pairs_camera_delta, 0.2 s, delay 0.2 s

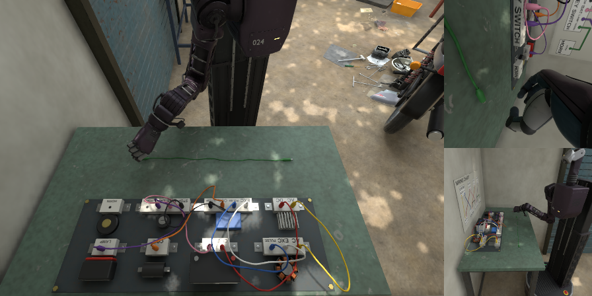R -280 11 683, -79 33 51, -1 83 -56, 10, tips 15 24 91, 14 55 92, 5 37 62, -9 34 56, -18 33 50. Base. Camera 636, 0 -56 -83

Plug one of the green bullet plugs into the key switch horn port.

position x=+2 y=+14 z=+33 rotation rx=-0.6 ry=-0.7 rz=-2.7 grip=+1 thumb thumb_x=+0 thumb_y=-1 thumb_z=+0 index index_x=+0 index_y=+1 index_z=+0 middle middle_x=+0 middle_y=+0 middle_z=+0 ring ring_x=+0 ring_y=+0 ring_z=+0 little little_x=+0 little_y=+0 little_z=-1 | base forward=+0 left=+0 turn_left=+0.0
